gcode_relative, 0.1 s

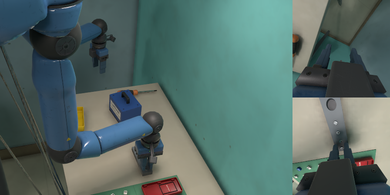R 390 -238 38, -1 0 -100, 94 -35 0, 18. L 550 360 76, 0 0 -100, 1 100 0, 55. Base. Camera -215 -873 1076, 52 58 -63, 79 -61 9

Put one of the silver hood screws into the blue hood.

T1 G91 G1 X-0.1 Y0.0 Z-2.6
